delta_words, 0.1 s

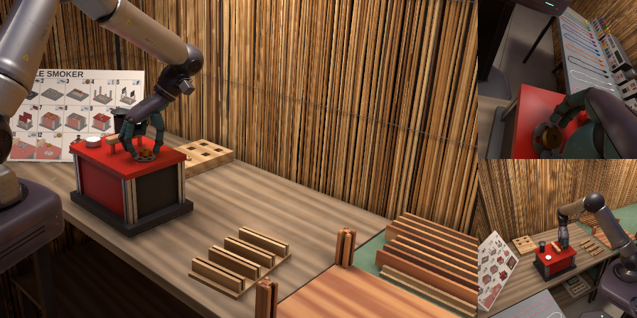R -218 465 1159, 0 100 0, -94 0 -34, 39, tips 15 20 124, 24 74 125, 6 74 125, -10 40 66, -21 39 59. Base. Camera 654, 1 39 92, 100 -2 0

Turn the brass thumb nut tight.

R right 0 tipaway 0 close 7t500504500i500496500m500495500r500500499l500500500 B500500500
